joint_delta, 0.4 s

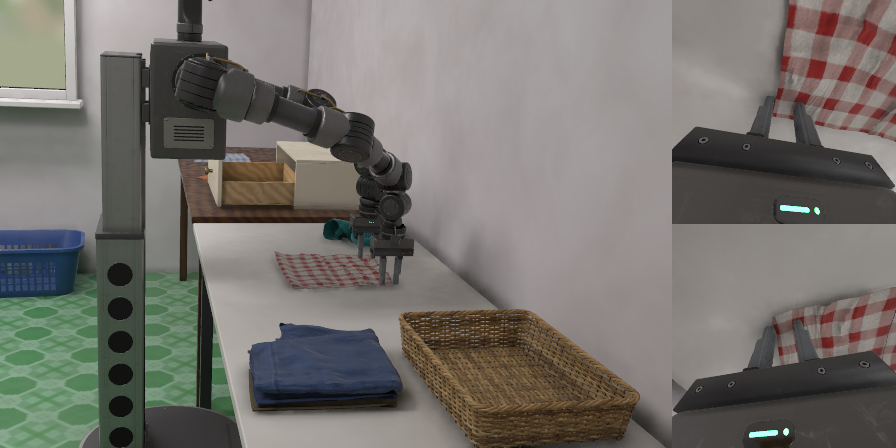R joints 75 -2 -121 47 -58 9 55, 591 -96 13, -1 0 -100, -100 0 1, 27. L joints 77 4 -124 54 -55 9 -124, 590 145 13, -1 1 -100, -100 0 1, 28. Torso joints 803. Base. Camera -26 -2016 666, 22 94 -24, 97 -22 6

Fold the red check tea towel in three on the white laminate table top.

R499506504516500489507494 L499506503518501489508494 B500500500
